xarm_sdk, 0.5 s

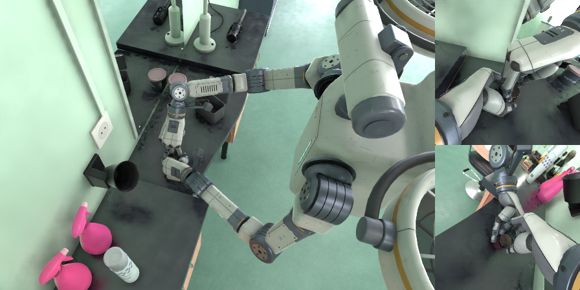R 479 -49 47, 1 -1 -100, -7 100 -1, 7, tips -4 31 124, 32 62 125, 6 43 68, -10 40 62, -21 40 56. L 481 -44 20, 17 -79 -59, -98 -21 0, 30, tips 16 -23 125, 23 -68 125, 7 -68 125, -10 -43 56, -22 -42 51. Camera 228 479 973, 11 -54 -84, -96 -28 5
right.set_servo_cartesian([478.7, -49.0, 47.3, -179.3, 0.5, -175.9])
right.set_gripper_position(59)
right.move_thumb(-4.4, 30.8, 124.5)
right.move_index(32.5, 61.7, 124.7)
right.move_middle(6.5, 43.3, 68.3)
right.move_ring(-9.7, 40.2, 61.9)
right.move_little(-21.4, 39.9, 55.7)
left.set_servo_cartesian([481.2, -44.2, 19.7, -179.8, -54.0, -77.8])
left.set_gripper_position(265)
left.move_thumb(16.0, -23.4, 124.6)
left.move_index(23.2, -68.2, 125.2)
left.move_middle(6.7, -68.3, 125.3)
left.move_ring(-10.0, -42.8, 55.7)
left.move_little(-21.8, -41.6, 50.6)

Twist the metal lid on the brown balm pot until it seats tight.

right.set_servo_cartesian([478.2, -48.7, 47.1, -179.4, 0.4, -175.8])
right.set_gripper_position(0)
right.move_thumb(12.0, 38.4, 122.6)
right.move_index(23.7, 54.8, 122.2)
right.move_middle(6.5, 43.3, 69.3)
right.move_ring(-9.6, 40.1, 63.2)
right.move_little(-21.4, 39.9, 56.7)
left.set_servo_cartesian([481.6, -44.2, 19.4, -179.9, -54.0, -77.8])
left.set_gripper_position(133)
left.move_thumb(17.0, -34.9, 122.5)
left.move_index(22.5, -62.6, 124.0)
left.move_middle(6.4, -64.9, 124.0)
left.move_ring(-10.3, -42.2, 56.0)
left.move_little(-21.2, -41.2, 50.9)
